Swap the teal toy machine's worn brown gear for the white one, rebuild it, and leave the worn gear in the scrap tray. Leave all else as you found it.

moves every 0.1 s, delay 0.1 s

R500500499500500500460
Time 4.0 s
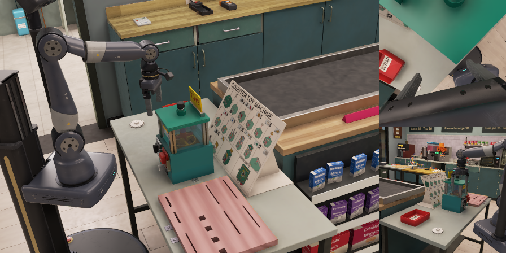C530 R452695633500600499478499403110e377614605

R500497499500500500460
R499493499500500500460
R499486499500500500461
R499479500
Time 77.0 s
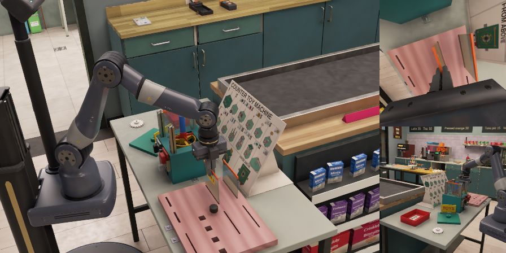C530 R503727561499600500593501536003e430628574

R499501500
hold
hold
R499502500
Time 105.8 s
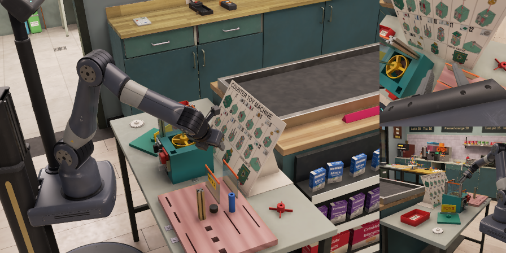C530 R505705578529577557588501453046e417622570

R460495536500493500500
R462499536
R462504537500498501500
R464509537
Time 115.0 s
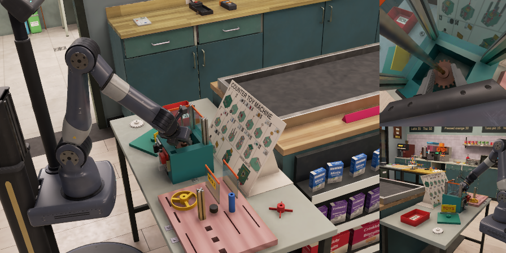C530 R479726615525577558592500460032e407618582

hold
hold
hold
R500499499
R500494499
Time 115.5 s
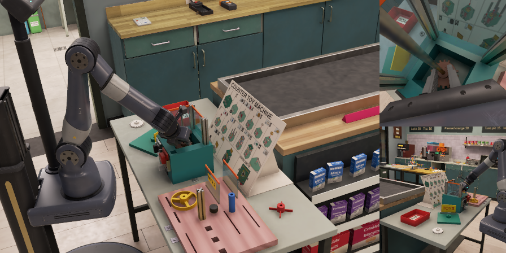C530 R479725615525577558592501460025e407618582

R500486500
R499473500
R499462500
R499456499
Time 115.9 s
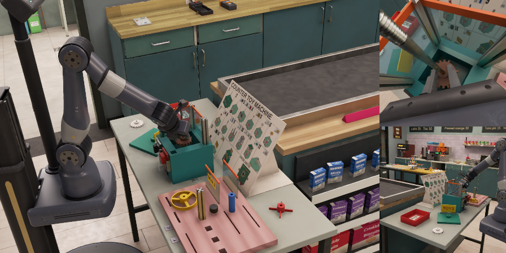C530 R479715615525577558591500460025e399616583

R500452500
R500452500
R500451500
R500452499
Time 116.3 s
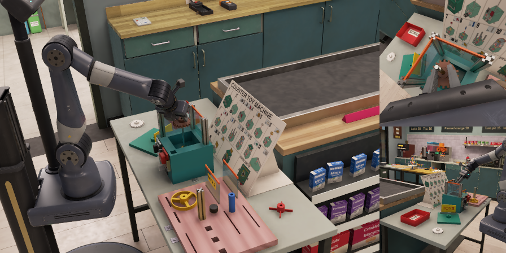C530 R479694615526577558591500459025e387614583

R500453500
R500459501
R499468504
R498478514
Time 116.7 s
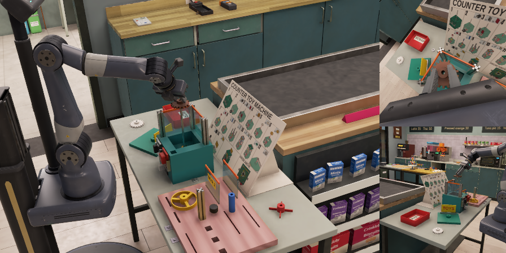C530 R479676616526577558591500459025e382614583

R497491526501498500500
R496502538501496500500
R495511545500495500500
R494516549500494500500
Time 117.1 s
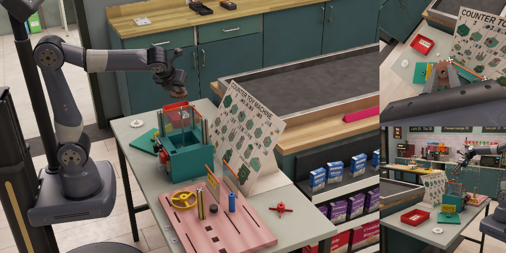C530 R478676631523577559593500464025e383614584

R494519549501493500500
R494522548501493500500
R494523547500493500500
R494524546500493500500
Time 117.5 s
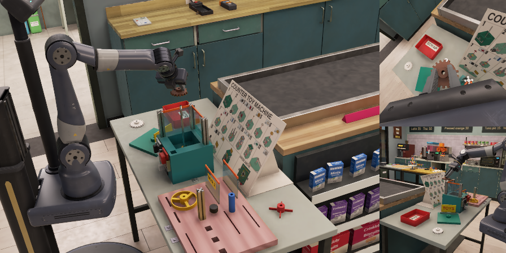C530 R477685652516578561596500473025e392615587

R494525547501493500500
R494526546501494499500
R494526544500494499500
R494527545500493500500
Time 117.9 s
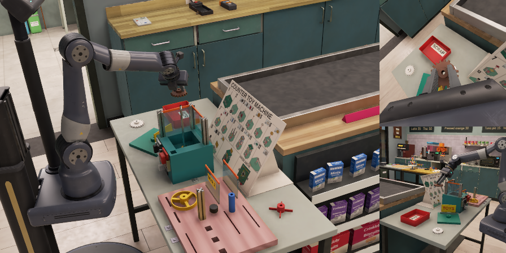C530 R475696672511578562599500483025e403617596

R495528544501493500500
R495528542501494500500
R495529542500495500500
R496530541
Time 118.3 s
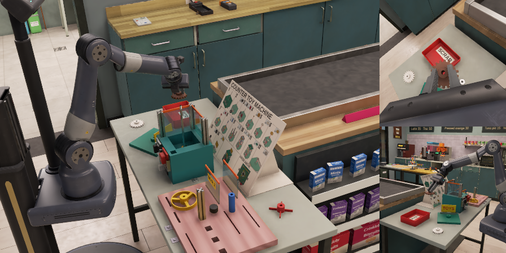C530 R474709692505578563600500492025e413623608

R495532541
R495532539
R496533537501500500500
R496534533
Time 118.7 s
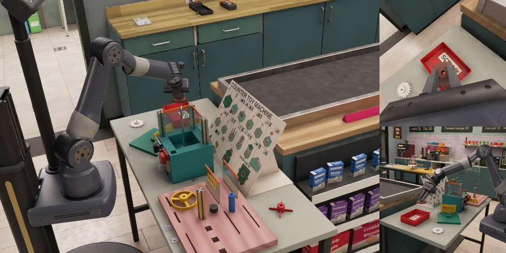C530 R472723709504578563600500493025e420632622

R496532525
R498525515
R499516506
R500507501
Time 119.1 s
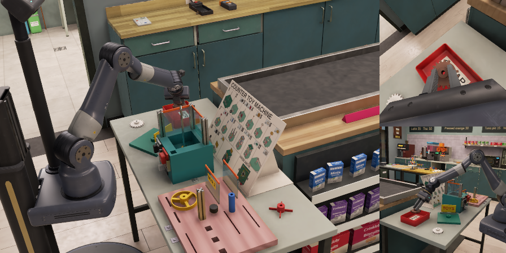C530 R472734717504577563600500493025e424639629

hold
hold
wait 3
R499498499
hold
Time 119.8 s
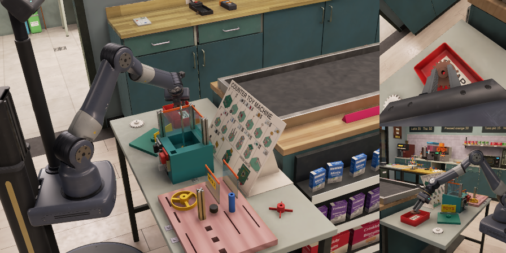C530 R472735717504577563600500493025e424639630

hold
hold
R499503498
R499509498
R499517498499500499500
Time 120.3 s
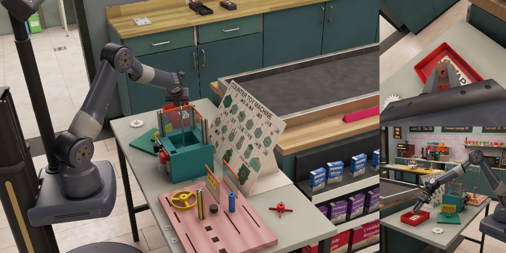C530 R472737717504577563600500493025e425640630

R499522498
R499523499500500500500
R500519499
R500514498
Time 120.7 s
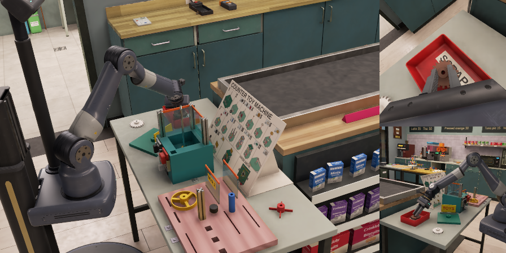C530 R472746717504578563600500493025e428644633

R499508498
R499503499
hold
hold
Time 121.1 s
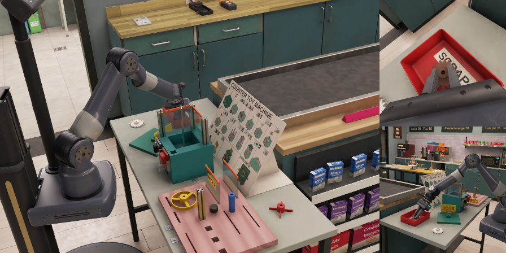C530 R471749717504578563600500493025e428645634

R500500499500500500517
hold
hold
hold
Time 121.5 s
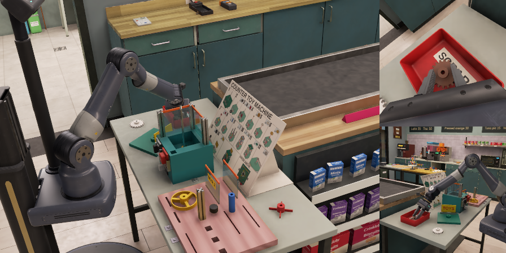C530 R471749717504578563600500493042e428645634

R499496497
R499491494
R498483486500499500500
R497474478
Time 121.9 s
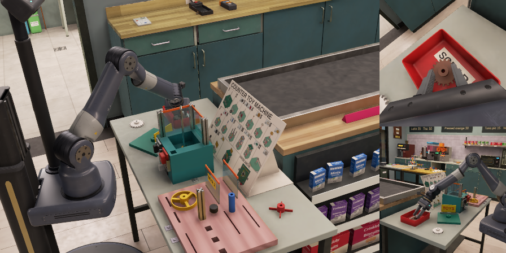C530 R471745714504578563600500494042e427642631

R489469472500498500500
R477470470500495500500
R465478473500494500500
R456487479500494500500
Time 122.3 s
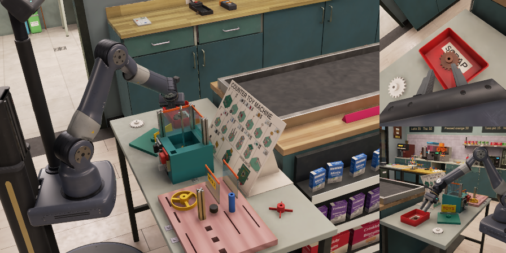C530 R461734703500578563600500499042e419630621

R450496486500493500500
R447504491500493500500
R448510495500494501500
R449514499500496501500
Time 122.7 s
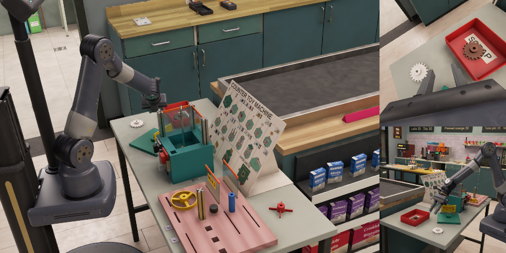C530 R439735699494578563600500509042e409625618

R452517503501498500500
R458519506
R468518506
R482513506
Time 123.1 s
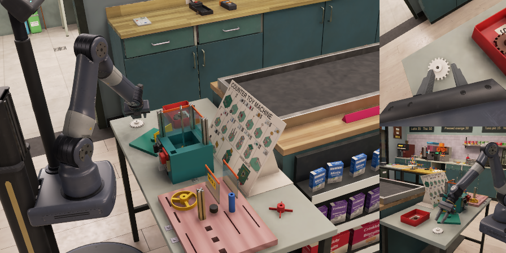C530 R421743702494577563599500510042e404627624

R492508504
R498503502
hold
hold
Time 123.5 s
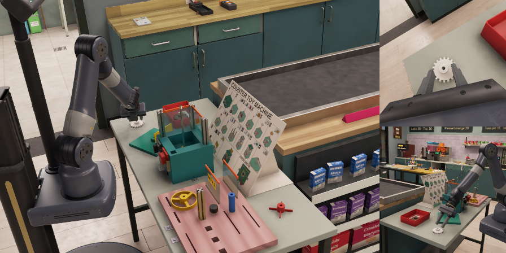C530 R419745704493577563599500511042e404628627

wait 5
R500504503
R500509506
R499511507
R499509507
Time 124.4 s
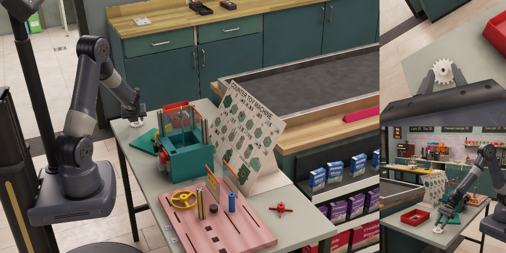C530 R419748706493577563599500511042e405630630

R499505504
hold
hold
R500499499500500500460
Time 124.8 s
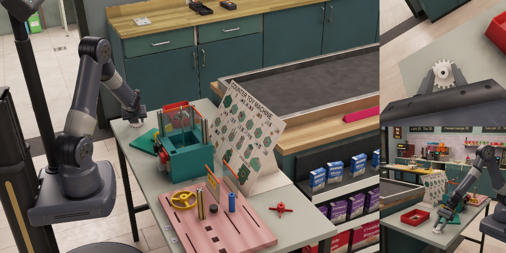C530 R419750707493577563599500511042e405631632

R500499499500500500460
R500499499500500500460
hold
hold
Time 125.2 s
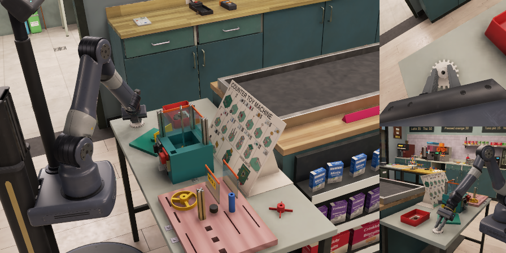C530 R419750707493577563599500511023e405631632

hold
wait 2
R500493499
R500485499
R500473499
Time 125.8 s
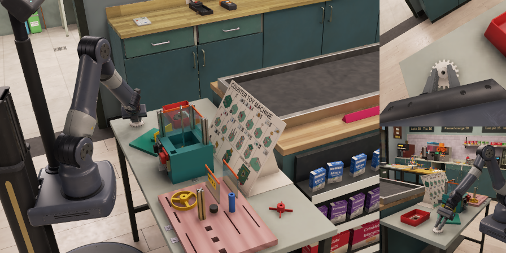C530 R419747707493577563599500511023e404630630

R500462499
R501457498
R504459494500501500500
R510460485500505501500
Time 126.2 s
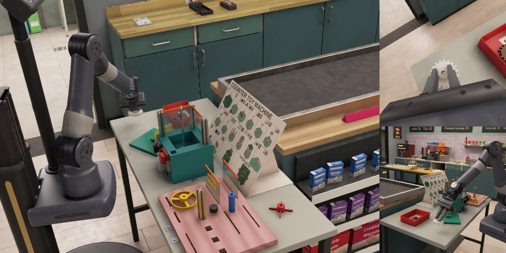C530 R420730706494577563599500510023e399622618

R517460476500509501500
R522463469500511500500
R523467466500512500500
R525468465500513500500
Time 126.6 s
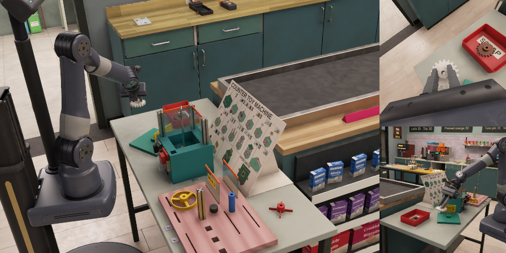C530 R428714694503577564600500495023e392616600

R525469464500513500500
R525471463500513500500
R526473462499513500500
R527473461499514500500
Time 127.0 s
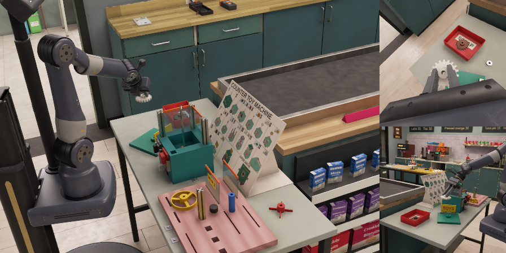C530 R438701678515577562597500475023e383614585

R528474461500513500500
R528475461500510500500
R528475461500507500500
R528477462500504499500
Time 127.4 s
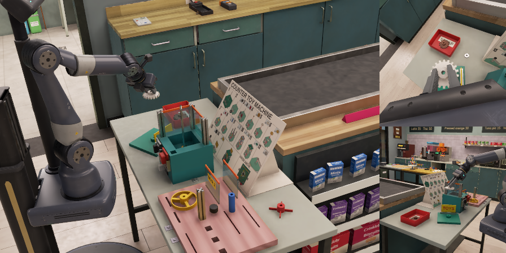C530 R450690661525577559592501461023e374615577

R529477460
R529478460
R530478460
R529481460
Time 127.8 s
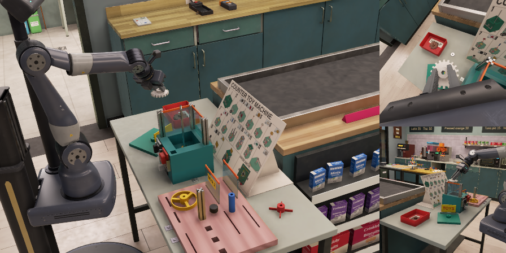C530 R461681643526577558591500459023e370615579

R530482459
R531484458
R531488459
R528494462
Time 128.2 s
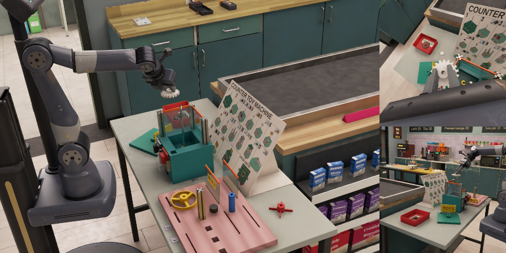C530 R473674625526577558591500459023e375614583

R523501468
R515507480
R508510490
R502507497
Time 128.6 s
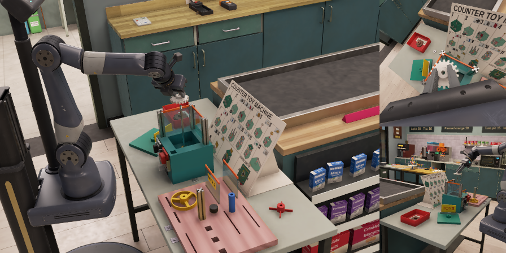C530 R479676615526577558591500459023e382614583

R500502499
hold
hold
R500505500
R500511500499500500500
